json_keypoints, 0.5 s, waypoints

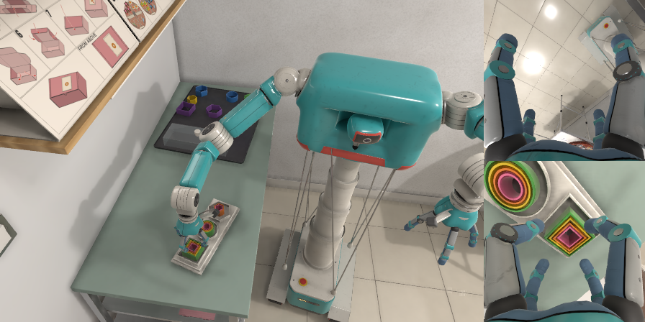R 519 -455 940, 1 1 -100, 99 -13 1, 66, tips 0 -40 123, 39 0 123, 0 39 123, -39 0 123. L 475 213 1223, 0 0 -100, 0 -100 0, 126, tips 0 73 123, 73 0 123, 0 -73 123, -73 0 123. Base. Camera 1078 -105 1929, -68 -22 -69, -31 95 1
{"right": {"points": [517.9, -456.4, 1059.7, 476.1, -449.1, 939.5, 561.3, -460.2, 940.0], "thumb": [0.0, -39.8, 122.9], "index": [39.4, 0.0, 123.0], "middle": [0.0, 39.5, 123.0], "ring": [-39.1, 0.0, 122.8]}, "left": {"points": [474.9, 212.6, 1342.9, 474.8, 139.6, 1222.9, 474.5, 285.7, 1222.9], "thumb": [0.0, 72.7, 123.1], "index": [72.8, 0.0, 123.1], "middle": [0.0, -72.8, 123.1], "ring": [-72.8, 0.0, 123.1]}, "base": [0.0, 0.0, 0.000]}

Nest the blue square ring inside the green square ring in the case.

{"right": {"points": [409.5, -478.4, 1085.0, 364.2, -464.2, 965.1, 455.2, -489.2, 964.9], "thumb": [0.0, -43.4, 122.8], "index": [43.6, 0.0, 122.9], "middle": [0.0, 43.6, 122.9], "ring": [-44.4, 0.0, 122.7]}, "left": {"points": [473.8, 212.8, 1343.5, 473.5, 139.8, 1223.5, 473.6, 285.9, 1223.4]}}
